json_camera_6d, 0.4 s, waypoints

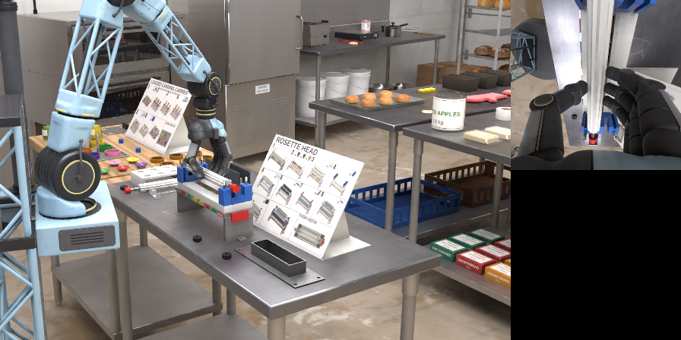R -150 6 2290, 1 96 28, 84 -16 52, 25, tips 0 -25 175, 30 23 177, 0 24 177, -30 24 177. Base. Camera 841, 0 -96 -29
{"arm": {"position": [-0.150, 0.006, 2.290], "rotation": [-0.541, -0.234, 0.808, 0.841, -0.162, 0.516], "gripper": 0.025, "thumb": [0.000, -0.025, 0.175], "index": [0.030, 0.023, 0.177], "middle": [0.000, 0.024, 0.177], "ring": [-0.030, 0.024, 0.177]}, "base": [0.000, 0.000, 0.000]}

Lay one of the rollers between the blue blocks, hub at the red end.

{"arm": {"position": [-0.149, 0.008, 2.291], "rotation": [-0.540, -0.233, 0.809, 0.841, -0.162, 0.515], "gripper": 0.011, "thumb": [0.000, -0.002, 0.165], "index": [0.030, 0.010, 0.173], "middle": [0.000, 0.011, 0.173], "ring": [-0.030, 0.011, 0.173]}, "base": [0.000, 0.000, 0.000]}
